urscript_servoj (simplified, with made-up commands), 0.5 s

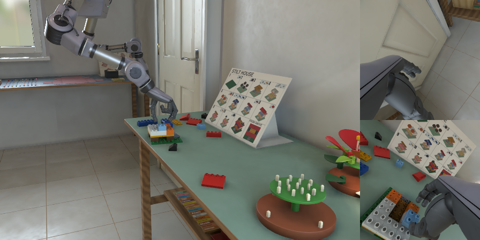R joints -30 48 97 48 -27 -3, 330 -510 98, 1 0 -100, 99 12 1, 44, tips 15 17 124, 23 76 126, 5 76 126, -11 40 65, -27 38 58. L joints -29 11 126 -4 -89 -1, 218 358 152, -47 26 -85, -88 -3 48, 96, tips 15 12 123, 26 -105 124, 5 -106 125, -16 -106 122, -39 -101 104. Torso joints 576. Base. Camera 254 -1756 428, 11 96 -26, 99 -12 0
right: servoj([-0.5282, 0.8451, 1.6906, 0.8334, -0.4674, -0.0501])
right: rq_move(139)
right: set_thumb([0.015, 0.017, 0.124])
right: set_index([0.023, 0.076, 0.126])
right: set_middle([0.005, 0.076, 0.126])
right: set_ring([-0.011, 0.040, 0.065])
right: set_little([-0.027, 0.038, 0.058])
left: servoj([-0.5004, 0.1973, 2.2011, -0.0657, -1.5566, -0.0165])
left: rq_move(0)
left: set_thumb([0.015, 0.012, 0.123])
left: set_index([0.026, -0.105, 0.124])
left: set_middle([0.005, -0.106, 0.125])
left: set_ring([-0.016, -0.106, 0.122])
left: set_little([-0.039, -0.101, 0.104])
set_torso([0.576])
set_base([0.000, 0.000, 0.0000])

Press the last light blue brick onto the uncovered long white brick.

right: servoj([-0.2154, 0.6349, 1.6220, 0.8035, -0.7670, -0.2856])
right: rq_move(137)
right: set_index([0.023, 0.077, 0.126])
right: set_middle([0.005, 0.077, 0.125])
right: set_ring([-0.012, 0.040, 0.066])
right: set_little([-0.027, 0.037, 0.059])
left: servoj([-0.4992, 0.1978, 2.2007, -0.0643, -1.5577, -0.0166])
left: set_little([-0.040, -0.102, 0.103])
